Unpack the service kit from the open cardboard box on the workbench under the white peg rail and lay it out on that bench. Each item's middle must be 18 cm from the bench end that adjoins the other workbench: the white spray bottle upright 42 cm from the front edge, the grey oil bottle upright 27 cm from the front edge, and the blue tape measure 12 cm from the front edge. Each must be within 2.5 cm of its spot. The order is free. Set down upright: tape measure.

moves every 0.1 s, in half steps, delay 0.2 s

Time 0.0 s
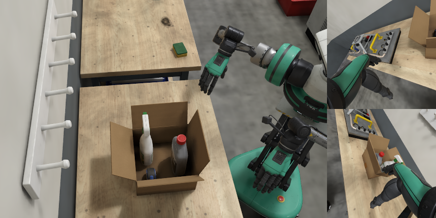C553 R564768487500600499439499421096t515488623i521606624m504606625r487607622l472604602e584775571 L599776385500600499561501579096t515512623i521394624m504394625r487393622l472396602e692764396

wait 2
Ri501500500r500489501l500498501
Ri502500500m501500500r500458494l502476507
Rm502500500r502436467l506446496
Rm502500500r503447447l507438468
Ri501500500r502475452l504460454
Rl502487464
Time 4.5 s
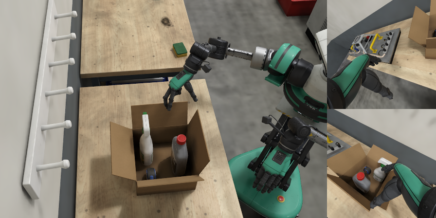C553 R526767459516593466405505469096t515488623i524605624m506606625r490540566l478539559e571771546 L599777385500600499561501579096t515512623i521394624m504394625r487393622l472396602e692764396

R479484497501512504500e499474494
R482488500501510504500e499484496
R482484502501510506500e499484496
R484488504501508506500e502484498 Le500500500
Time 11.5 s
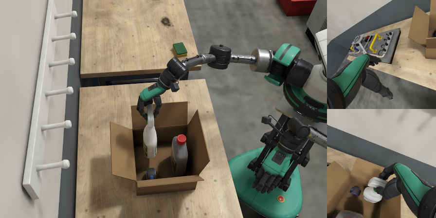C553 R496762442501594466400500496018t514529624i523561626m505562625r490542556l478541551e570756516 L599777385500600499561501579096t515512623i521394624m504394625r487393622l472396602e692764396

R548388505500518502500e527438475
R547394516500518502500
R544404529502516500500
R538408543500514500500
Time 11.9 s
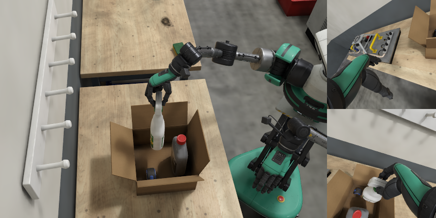C553 R505741443497594465400500508018t515528624i523561626m505562625r490543556l478542551e575745511 L599777384500600499561501579096t515512623i521394624m504394625r487393622l472396602e692764396

R533416556500512500500
R527426572500510500500
R521434583502508500500
R511448594502506500500
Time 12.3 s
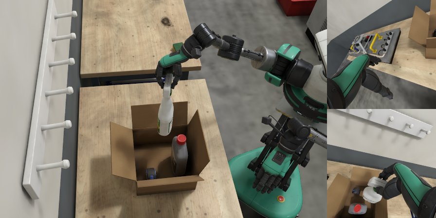C553 R512725451494594466402500518018t515528624i523561626m505562625r489543556l478542551e578737513 L599777384500600499561501579096t515512623i521394624m504394625r487393622l472396602e692764396

R500460598500504500500
R486474602
R476484602e497502552
R466498596e497508550
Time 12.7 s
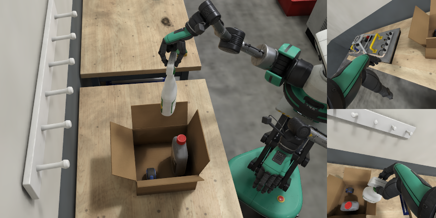C553 R512716470492594466402500522018t515528624i523561626m505562625r489543556l478542551e578736522 L599777384500600499561501579096t515512623i521394624m504394625r487393622l472396602e692764396

R461512589e494514545
R452530579e491526541
R444546570e490532539
R440558563e488536538
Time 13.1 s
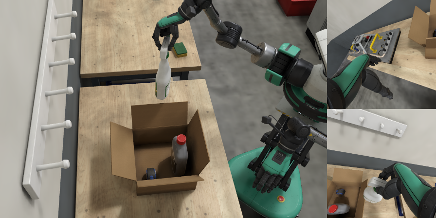C553 R505717489493594466402500522018t515528624i523561626m505562625r489543556l478542551e576739532 L599776385500600499561501579096t515512623i521394624m504394625r487393622l472396602e692764396

R441566556e489540533
R441572548e491542531
R439580540e492538527
R441584536
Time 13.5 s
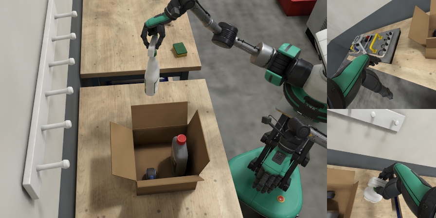C553 R492731501493594466402500522018t515528624i523561626m505562625r489543556l478542551e574747539 L599777385500600499561501579096t515512623i521394624m504394625r487393622l472396602e692764396

R442586534
R449588530
R454590525
R464592523
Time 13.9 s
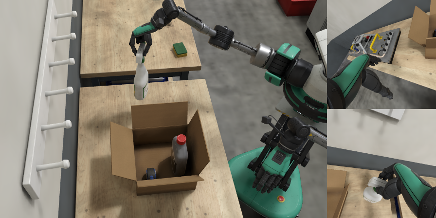C553 R480749508493594467402500522018t515528624i523561626m505562625r489543556l478542551e572754543 L599776385500600499561501579096t515512623i521394624m504394625r487393622l472396602e692764396

R471590519
R480584513
R488576509
R495566505
